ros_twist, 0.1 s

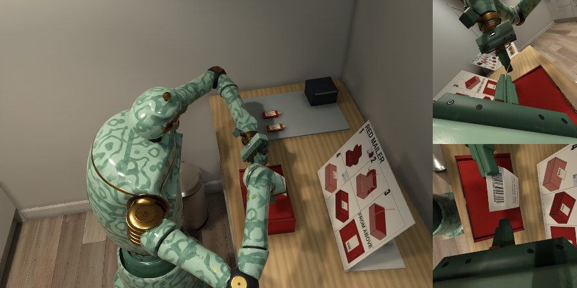R 484 -68 164, 21 37 -90, 96 11 27, 0. L 464 26 189, 24 -97 -10, -58 -6 -81, 0. Base. Camera 399 -860 1225, -7 70 -71, 100 1 -8

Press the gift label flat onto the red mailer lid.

right_twist: {linear: {x: 0.000, y: 0.000, z: 0.000}, angular: {x: 0.00, y: 0.00, z: 0.00}}
right_gripper: {position: 0.001}
left_twist: {linear: {x: -0.010, y: -0.024, z: -0.087}, angular: {x: -0.02, y: 0.16, z: -0.01}}
left_gripper: {position: 0.000}
cmd_vel: {linear: {x: 0.000, y: 0.000}, angular: {z: 0.00}}
